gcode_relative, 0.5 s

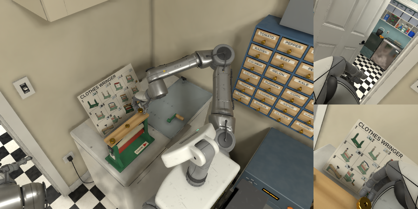R 529 -166 247, 0 0 -100, 100 9 0, 32, tips 15 27 134, 26 74 136, 7 75 135, -11 43 71. L 605 421 376, 62 -65 -44, -69 -72 7, 104, tips 9 10 133, 25 -112 135, 6 -113 135, -11 -113 131. Base. Camera -74 335 1124, 47 -49 -73, -71 -70 1

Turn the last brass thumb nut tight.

T1 G91 G1 X1.5 Y-0.5 Z-0.1 A0.0 B0.2 C-17.4 S16.6
T1 M100 (thumb) 1.0 14.4 -2.9
T1 M100 (index) -1.4 -8.7 -1.9
T1 M100 (middle) 0.0 -8.6 -2.0
T1 M100 (ring) 0.0 0.5 -1.1
T2 G91 G1 X0.0 Y-0.5 Z0.2
